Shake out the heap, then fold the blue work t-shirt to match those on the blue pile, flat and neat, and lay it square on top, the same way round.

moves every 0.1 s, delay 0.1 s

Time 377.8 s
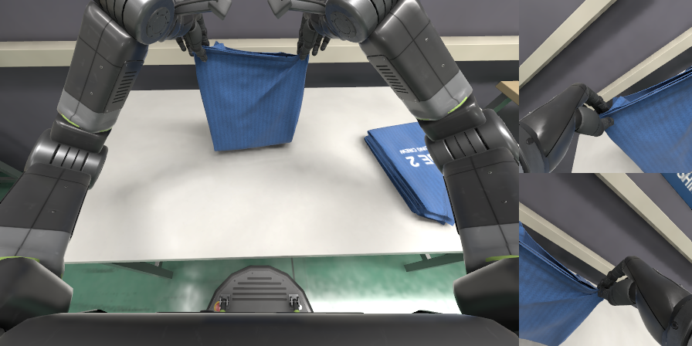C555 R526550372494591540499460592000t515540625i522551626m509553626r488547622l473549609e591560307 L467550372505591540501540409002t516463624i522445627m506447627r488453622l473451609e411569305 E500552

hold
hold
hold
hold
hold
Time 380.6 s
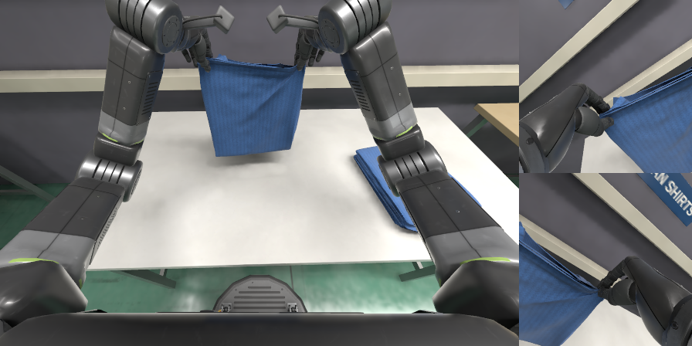C552 R526552378494591540499459591000t515540625i522551626m509553626r488547622l473549609e577575311 L467552378505591540501540409002t516463624i522445627m506447627r488453622l473451609e423578309 E500552

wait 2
B499497500
B497492501
B495486503
B494479504
B492473504
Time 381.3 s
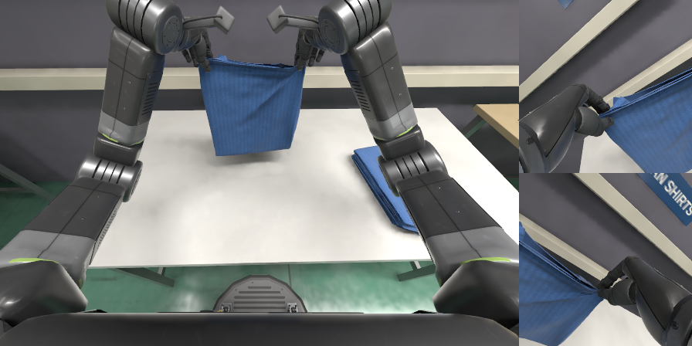C552 R526552378495591540499459591000t515540625i522551626m509553626r488547622l473549609e578575310 L467552378505591540501540409002t516463624i522445627m506447627r488453622l473451609e424578309 E500552

B490467505
B488462506
B487458507
B485453508
B484448509
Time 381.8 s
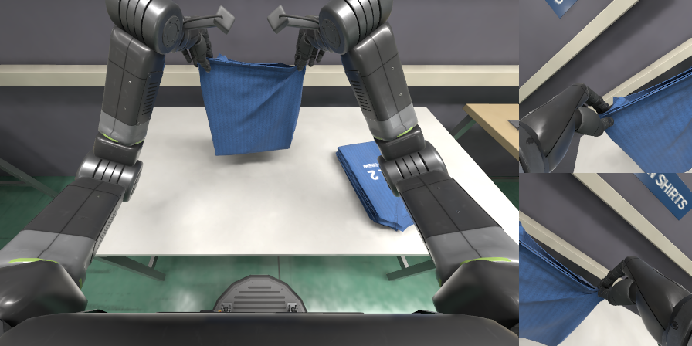C552 R526552378495591540499460591000t515540625i522551626m509553626r488547622l473549609e577575310 L467552378505591540501541409002t516463624i522445627m506447627r488453622l473451609e423578309 E500552

B482444510
B481441510
B481438510
B480435510
B479434511
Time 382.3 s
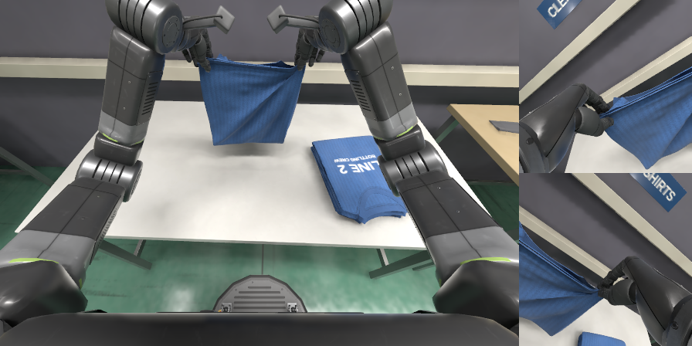C552 R526552378495591540499460591000t515541625i522551626m509554626r488547622l473549609e577574311 L467552378505591540501540409002t516463624i522445627m506447627r488453622l473451609e423578309 E500552

B479433511
B479431512
B480433511
B479433511
B479434511
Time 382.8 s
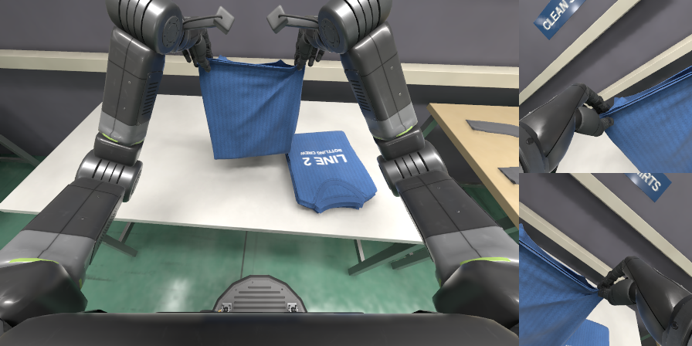C552 R526552378494591540499459591000t515541625i522551626m509554626r488547622l473549609e576574311 L467552378505591540500540409002t516463624i522445627m506447627r488453622l473451609e422578309 E500552

B480434511
B481438511
B481440510
B482443509
B484448509
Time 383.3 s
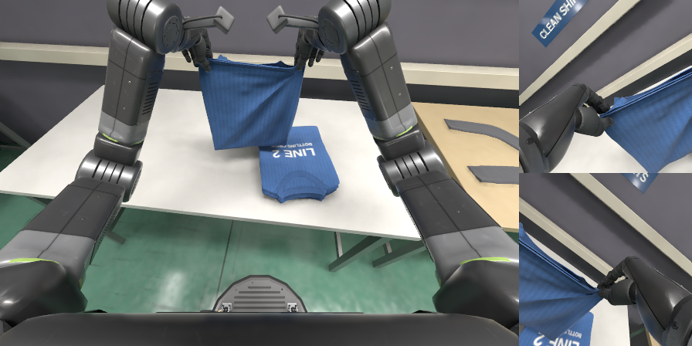C552 R526552378494591540499459591000t515541625i522551626m509554626r488547622l473549609e576575311 L467552378504591541501541409002t515463624i522445627m506447627r488453622l473451609e422578309 E500552

B485451508
B486456507
B488461507
B490467506
B491472505
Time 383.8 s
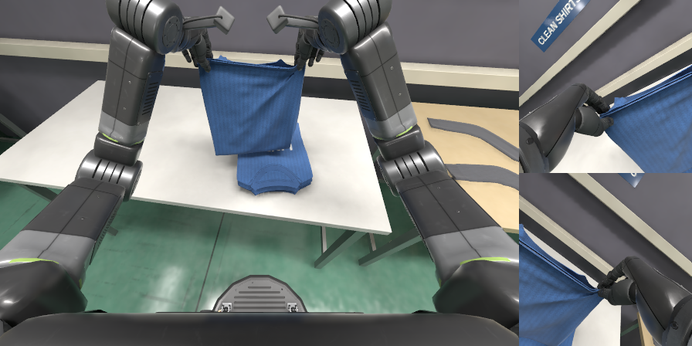C552 R525552378494591540499459591000t515541625i522551626m509554626r488547622l473549609e576575311 L467552378504591541500541409002t515463624i522445627m506447627r488453622l473451609e422578310 E500552

B493478503
B495484502
B497490502
hold
hold
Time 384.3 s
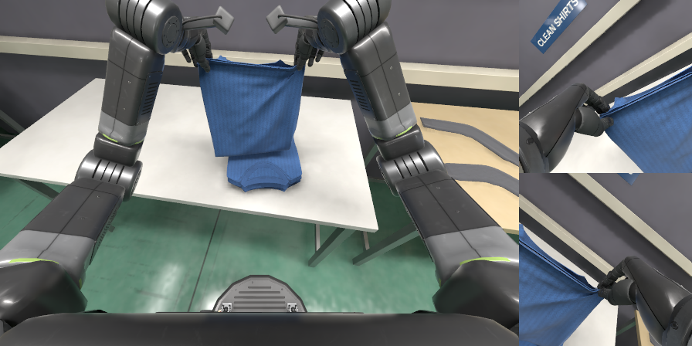C552 R525552378494591540499459591000t515541625i522551626m509554626r488547622l473549609e576574311 L467552378504591540500541409002t515463624i522445627m506447627r488453622l473451609e422578309 E500552

hold
hold
hold
hold
hold
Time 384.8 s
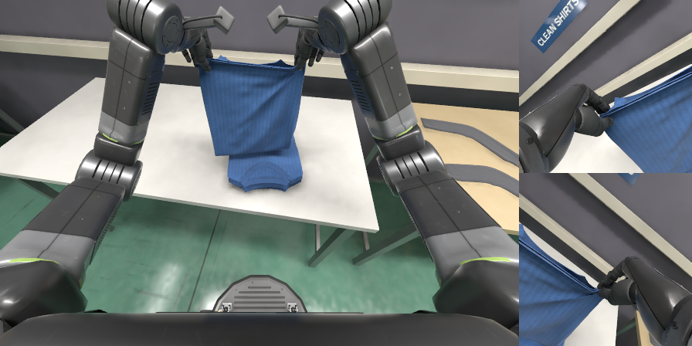C552 R526552378494591540499459591000t515541625i522551626m509554626r488547622l473549609e577574311 L467552378505591540501540409002t515463624i522445627m506447627r488453622l473451609e423578309 E500552

hold
hold
hold
hold
hold
hold
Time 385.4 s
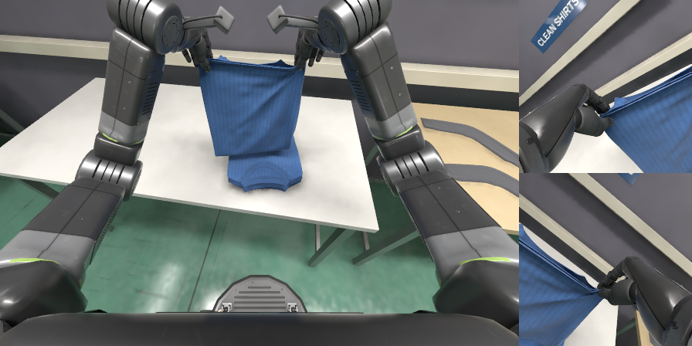C552 R526552378494591540499459591000t515541625i522551626m509554626r488547622l473549609e577574311 L467552378505591540501540409002t515463624i522445627m506447627r488453622l473451609e423578309 E500552

hold
hold
R502499508502500500500 L503499508502500500500
R505500518504500500500 L505499517504499500500
R507501522504499500500 L506499521504499500500
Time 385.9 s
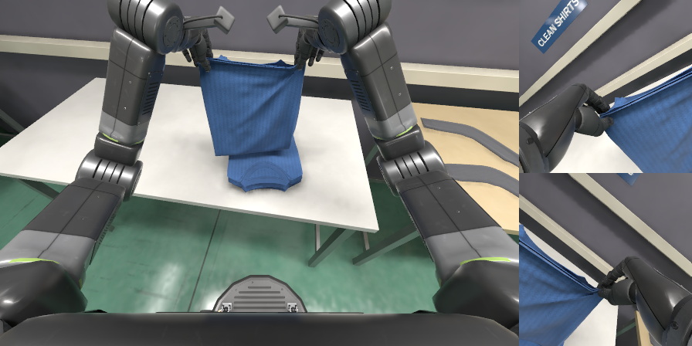C552 R526552381494590542499458591000t515541625i522551626m509554626r488547622l473549609e577575311 L468552381505591542501542409002t515463624i522445627m506447627r488453622l473451609e424578310 E500552

R507500522504499500500 L507498521505499500500
R506499521505500500500 L506497520505500500500
R500497499500500500500 L499498494499500500500
R500498499 L496499485
hold
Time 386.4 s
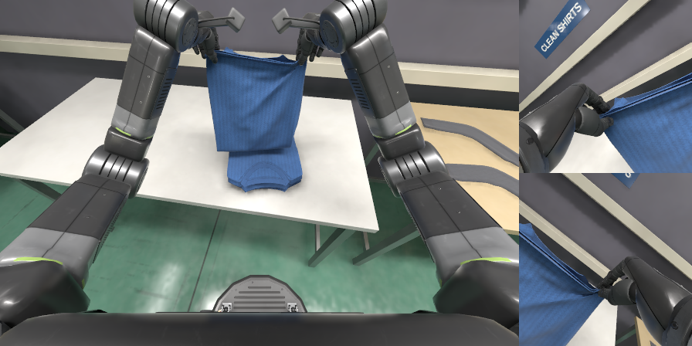C553 R528552386494590544499456590000t515541625i522551626m509554626r488547622l473549609e577575310 L469552386504589545501545411002t515463624i522445627m506447627r487453622l473451609e425578310 E500552

R500499498501500500500
hold
hold
R500499499
hold
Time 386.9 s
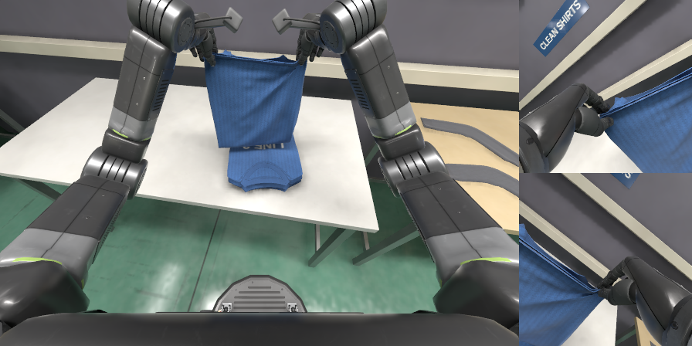C552 R528552386494589545498455589000t515541625i522551626m509554626r488547622l473549609e577575310 L469552386504589544501544410002t515463624i522445627m506447627r487453622l473451609e425578310 E500552

hold
hold
hold
hold
hold
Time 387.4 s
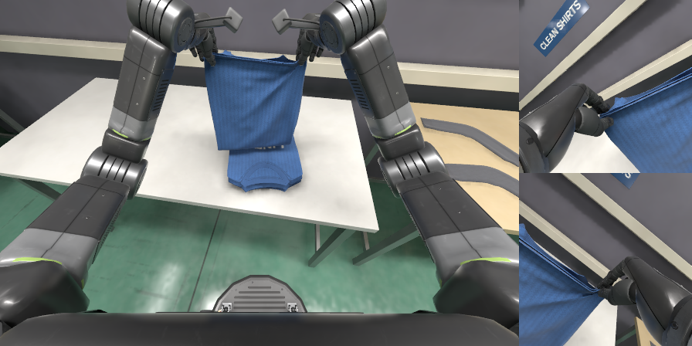C552 R528552386494589545498455589000t515541625i522551626m509554626r488547622l473549609e577575310 L469552386504589545501545410002t515463624i522445627m506447627r487453622l473451609e425578310 E500552

hold
hold
hold
hold
hold
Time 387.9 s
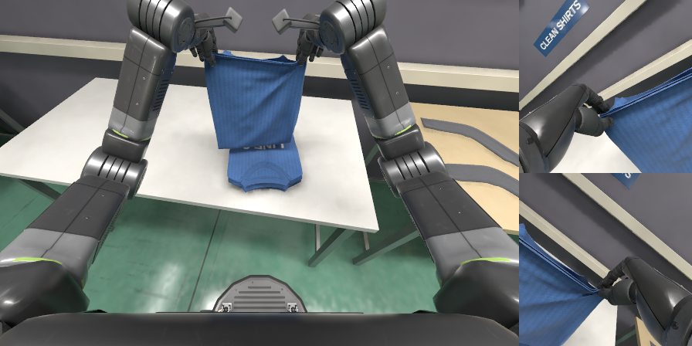C552 R528552386494589545498455589000t515541625i522551626m509554626r488547622l473549609e577575310 L469552386504589545501545410002t515463624i522445627m506447627r487453622l473451609e425578310 E500552

hold
hold
hold
hold
hold
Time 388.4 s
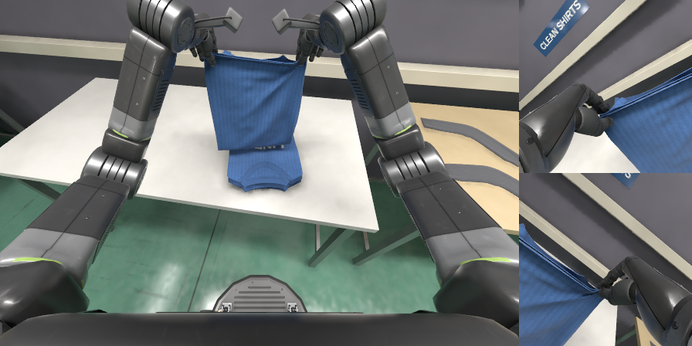C552 R528552386494589545498455589000t515541625i522551626m509554626r488547622l473549609e577575310 L469552386504589545501544410002t515463624i522445627m506447627r487453622l473451609e425578310 E500552

hold
hold
hold
hold
R499499505501499500500 L505498504502499500500
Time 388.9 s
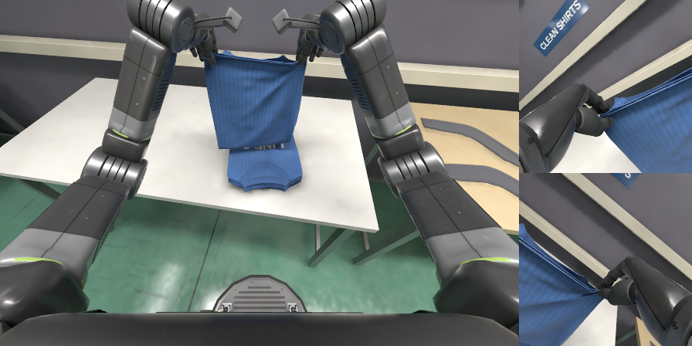C552 R528552386494589545498455589000t515541625i522551626m509554626r488547622l473549609e577575310 L469552386504589545501544410002t515463624i522445627m506447627r487453622l473451609e425578310 E500552

R499500512502498500500 L509497509503498500500
R501500516503499500500 L509497513503499500500
R504499517504500500500 L507498515503500500500
R504499517504500500500 L505499516504500500500
R504499516504500500500 L504498516505500500500
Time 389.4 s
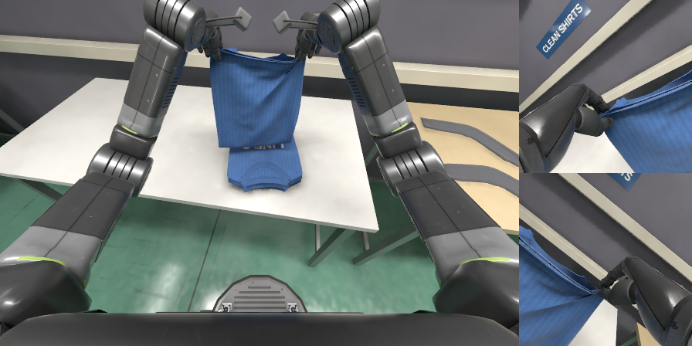C552 R528553394493587549497451587000t515541625i522551626m509554626r488547622l473549609e577575310 L473551393503587549503548413002t515463624i522445627m506447627r487453622l473451609e429577311 E500552

R504499516505500501500 L504498516504500500500
R504499516505500501500 L504498516504500500500e499493502
R504500517504500500500 L504498516504500500500e494490502
R504499517504500500500 L503498516504500499500e498492502
R504499516504500500500 L504498516504500499500e504496502
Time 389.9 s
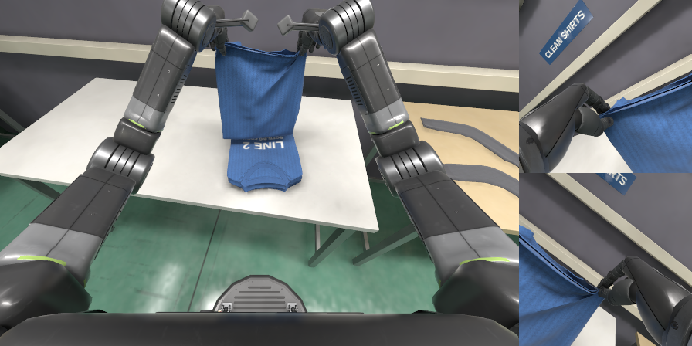C552 R531553404493584555497445584000t515541625i522551626m509554626r488547622l473549609e576575311 L475551402503584555502554416002t515463624i522445627m506447627r487453622l473451609e429573313 E500552

R504499516504500500500 L504499516505500500500
R502499516504500500500 L503499516505500500500
R501499517504500500500 L501499516504500500500
R500500517504500500500 L500499516504500500500
R499500516504500500500 L499500516504500500500
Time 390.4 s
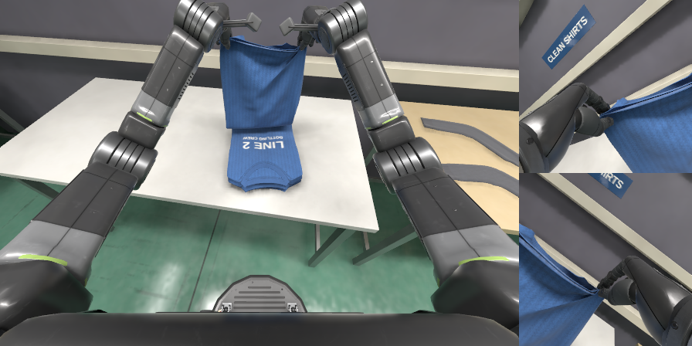C553 R532553414493580560497440580000t515541625i522551626m509554626r488547622l473549609e573573312 L476551412503580560502560420002t515463624i522445627m506447627r487453622l473451609e433571314 E500552

R499500516505500501500 L499500517504500500500
R500500517505500501500 L499500517504500500500
R500500517504500500500 L500500517504500500500
R499499517504500500500 L500500517505500500500
R499499517504501500500 L498499517505499500500
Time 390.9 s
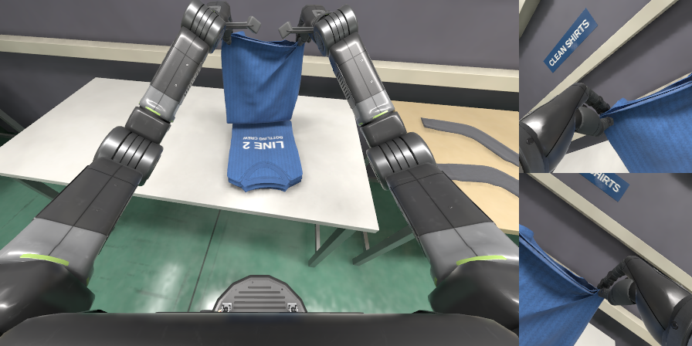C553 R532554425492575565497434575000t515541625i522551626m509554627r488547622l473549609e569570313 L476552423503576565502565424002t515463624i522445627m506447627r487453622l473451609e436569315 E500552

R499500516504501500500 L498500516504499500500
R498499516504500500500 L499500516504500500500
R500500515504500500500 L499500515504500500500
R500499509 L500499509
hold
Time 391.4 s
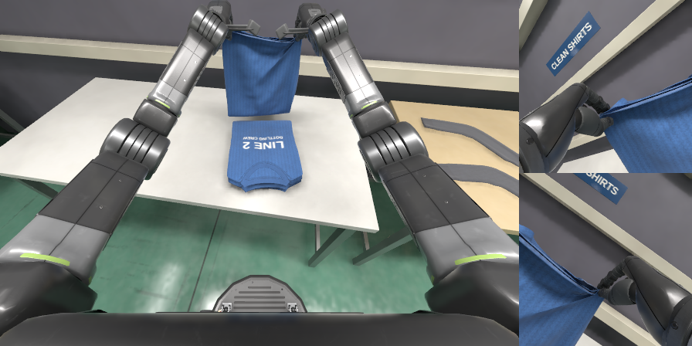C553 R531555434493571570498430571000t515541625i522551626m509554627r488547622l473549609e564566315 L476552432503571570502570429002t515463624i522445627m506447627r487453622l473451609e441565316 E500552

hold
hold
hold
hold
hold
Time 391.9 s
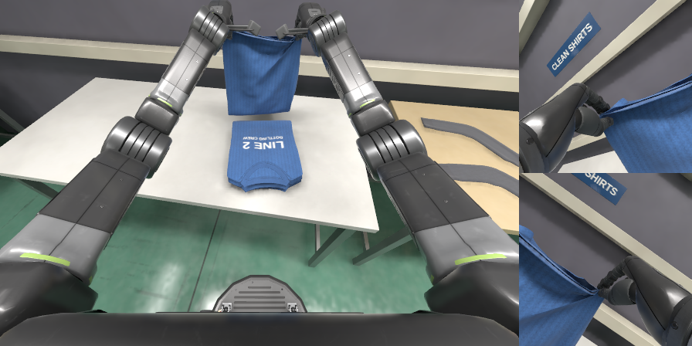C553 R531554435493571570498429571000t515541625i522551626m509554627r488547622l473549609e563566315 L476552433503571571502571429002t515463624i522445627m506447627r487453622l473451609e441565316 E500552

hold
hold
hold
hold
hold
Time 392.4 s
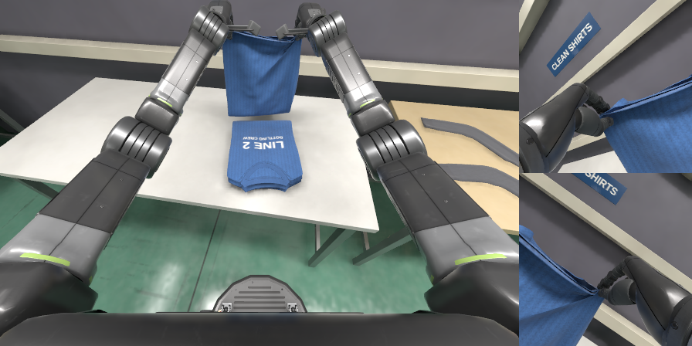C553 R531554435493571570498429571000t515541625i522551626m509554627r488547622l473549609e563566315 L476552433503571571502571429002t515463624i522445627m506447627r487453622l473451609e441565316 E500552

hold
hold
hold
hold
hold
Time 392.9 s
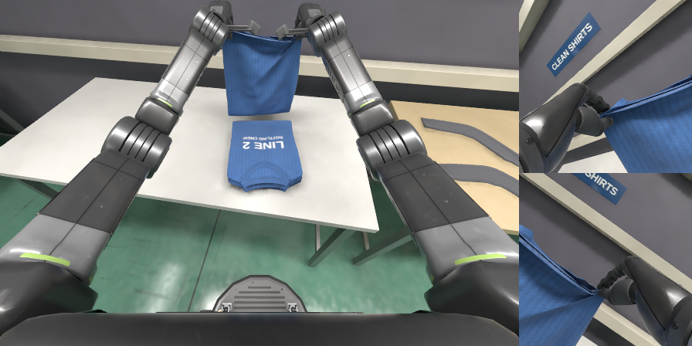C553 R531554435493571570498429571000t515541625i522551626m509554627r488547622l473549609e563566315 L476552433503571571502571429002t515463624i522445627m506447627r487453622l473451609e441565316 E500552

hold
hold
R500501504501500500500 L500501504501500500500
R501504509 L501504509
R501506511 L502505510501500500500
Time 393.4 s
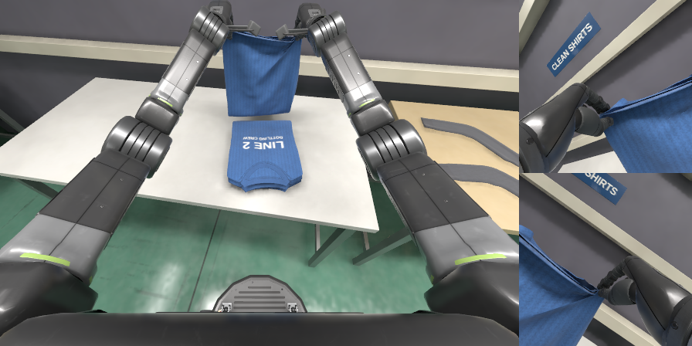C553 R531555436493570571498429570000t515541625i522551626m509554627r488547622l473549609e562565316 L476553434503570571502571430002t515463624i522445627m506447627r487453622l473451609e443564316 E500552

R502505510501500500500 L502505510
R501505509 L501505510
R501505509502500500500 L501505509501500500500
R501507506 L500508506502500500500
R500509503 L500509503
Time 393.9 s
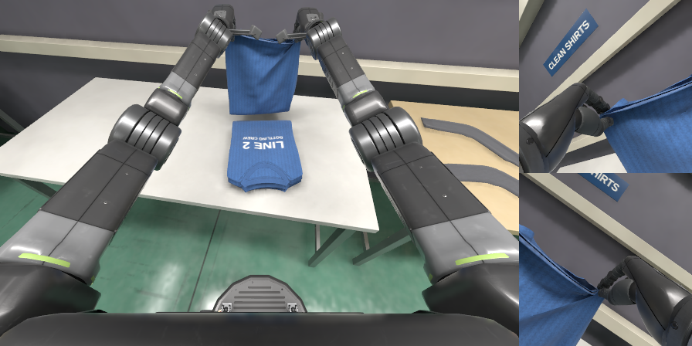C553 R532559443493569572498428569000t515541625i522551626m509554627r488547622l473549609e556559317 L477557441503570572502572430002t515463624i522445627m506447627r487453622l473451609e449559317 E500552

R501510501502500500500 L500512500502500500500e500499501
R500512499 L500512499
R500513497502500500500 L498512498502500500500
R500511497502500500500 L500511498502500500500
R500507498 L499506498
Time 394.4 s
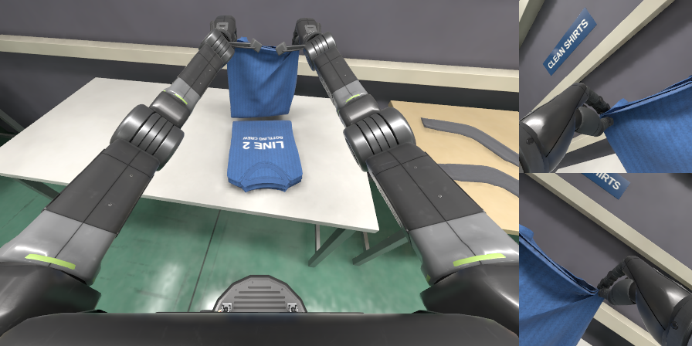C553 R532566444493567574497426567000t515541625i522551626m509554627r488547622l473549609e555562316 L477564442503567574502574433002t515463624i522445627m506447627r487453622l473451609e448561316 E500552

L500501498
hold
hold
hold
hold
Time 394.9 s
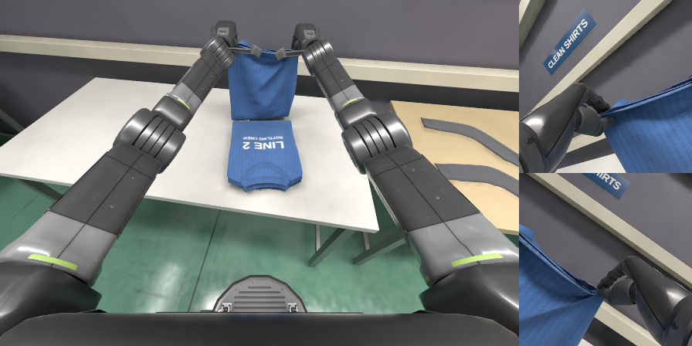C553 R532568444492567574497426567000t515541625i522551626m509554627r488547622l473549609e555562316 L477565442503567574502574433002t515463624i522445627m506447627r487453622l473451609e449561316 E500552

R501498496 L499498497
R500497496 L499498496
R500498496
hold
hold
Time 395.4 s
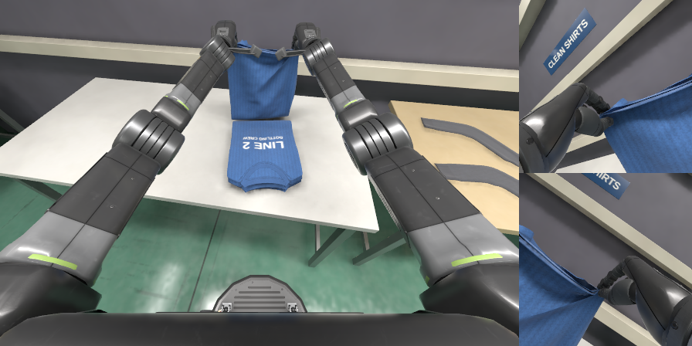C553 R532567444493567574497426567000t515541625i522551626m509554627r488547622l473549609e556563316 L477565442503567574502574433002t515463624i522445627m506447627r487453622l473451609e448562316 E500552

hold
hold
hold
hold
hold
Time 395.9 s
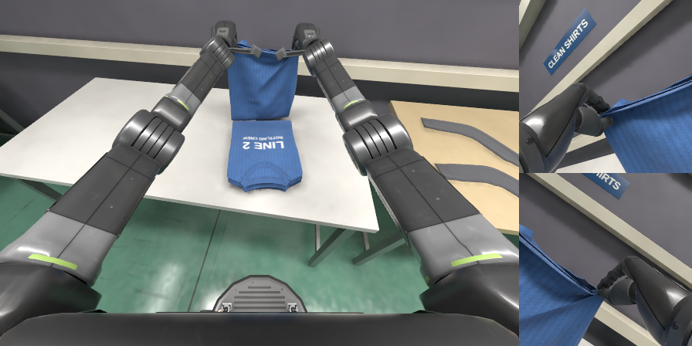C553 R532567444493567574498426567000t515541625i522551626m509554627r488547622l473549609e556563316 L477565442503567574502574433002t515463624i522445627m506447627r487453622l473451609e448562316 E500552

hold
hold
hold
hold
hold
R502502492 L501501492
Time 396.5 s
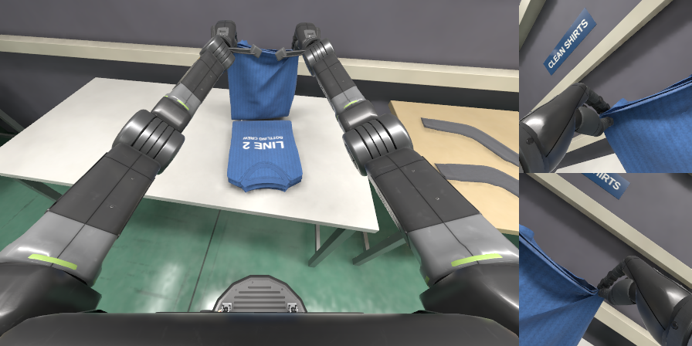C553 R532567444493567574497426567000t515541625i522551626m509554627r488547622l473549609e556563316 L477565442503567574502574433002t515463624i522445627m506447627r487453622l473451609e448562316 E500552

R503506487 L503505486
R504507484501500501500 L503506483
R503503482 L502504483501500500500
R502502482501500500500e516519492 L501502483
R501501482 L500501482501500499500
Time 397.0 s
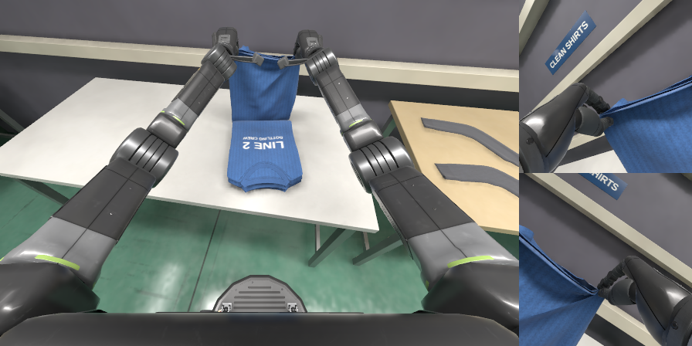C553 R534570436492566575498425566000t515541625i522551626m509554627r488547622l473549609e564576312 L478568434503566575502575434002t515463624i522445627m506447627r487453622l473451609e441573314 E500552

R500502482501500500500 L500501482502500500500
R500501482501500500500 L500502482
R500501483501500500500 L500501483501500500500
R501501483501500500500 L500501483i497528486
R500502482501500500500 L500501482501500500500
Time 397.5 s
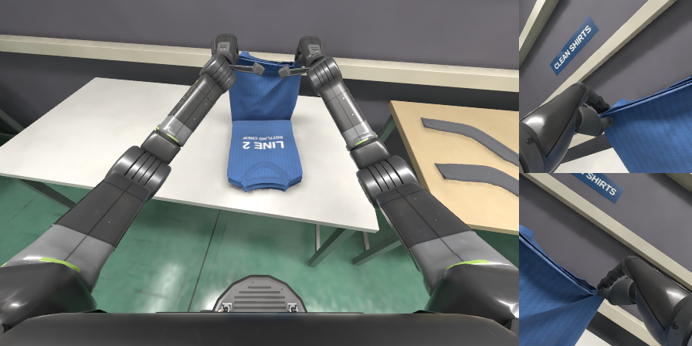C553 R534572427492565576498424565000t515541625i522551626m509554627r488547622l473549609e570586307 L479569425503565576502576435002t515463624i522445627m506447627r487453622l473451609e435581310 E500552

R500501482501500500500 L500501482e490510494
R500502483502500500500 L500502483502500500500e491509494
R500503484502500500500 L500504483502500500500
R500504485502500500500 L500504483502500500500
R500504485502500500500 L499504484502500500500
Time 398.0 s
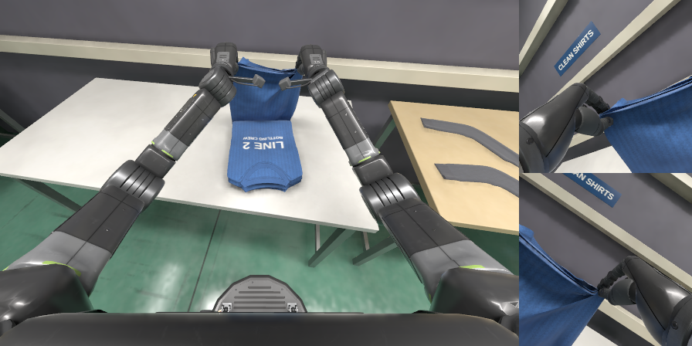C552 R534574419492562578498422562000t515541625i522551626m509554627r488547622l473549609e573594302 L479572417502563578502578437002t515462624i521444627m506447627r487453622l473451609e430588306 E500552

R499504484502500500500 L499504484502500500500
R499503484502500500500 L500504483502500500500
R499503484502500500500 L500504483502500500500
R500504484502500500500 L499504483503500500500
R500505485502500500500 L499505484
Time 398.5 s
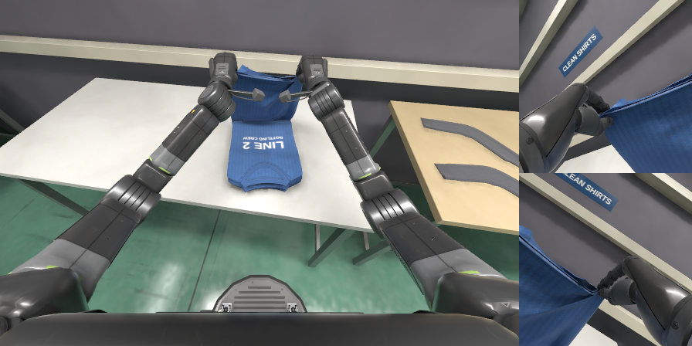C552 R534577411492560580498420560000t515541625i522551626m509554627r488547622l473549609e575601296 L478574408503559581502581441002t515462624i521444627m506447627r487453622l473451609e427595301 E500552

R500506485503500500500 L500507484502500500500
R500507485503500500500 L500507485503500500500
R500509485503500500500 L500508485503500500500e495510490
R500509485 L500508485503500500500e495509491
R500509485502500500500 L501509485
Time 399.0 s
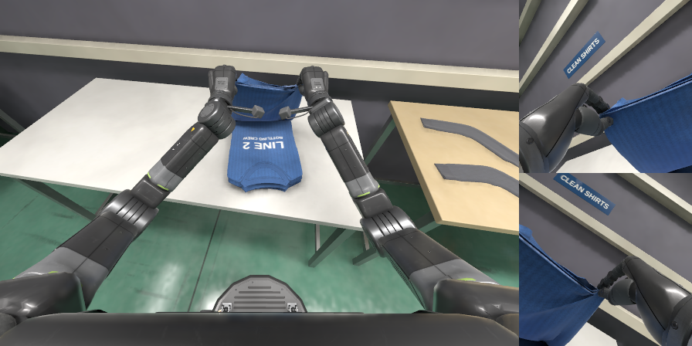C552 R534581403492556583498417556000t515541625i522551626m509554627r488547622l473549609e575608289 L479579401503555583501583444002t515462624i521444627m506447627r487453622l473451609e424601296 E500552

R501509486503500500500 L501509485502500500500
R500508486503499500500 L500508486503500500500
R500508485503500500500e502510486 L500509486503500500500
R501509485503500500500e501511485 L500509485503500500500
R500509485502500500500 L500509485503500500500
